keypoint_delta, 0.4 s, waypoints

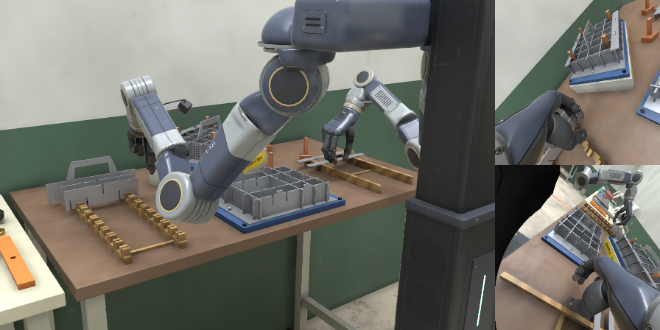R 269 429 1450, 0 100 0, -83 0 -56, 32, tips 15 23 125, 23 70 125, 6 70 125, -10 40 67, -22 39 60. L -240 394 1251, 1 100 2, 16 1 -99, 19, tips 15 -29 124, 24 -63 125, 6 -63 125, -10 -40 66, -21 -39 60. Base. Camera 505, 0 30 95, 100 0 0

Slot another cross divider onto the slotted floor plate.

R500500500503500502496500497t500500499i500500500m500500500r499500500l500500500 L378517493516500498480501493t500500500i500500500r500500500l501500500 B500500500
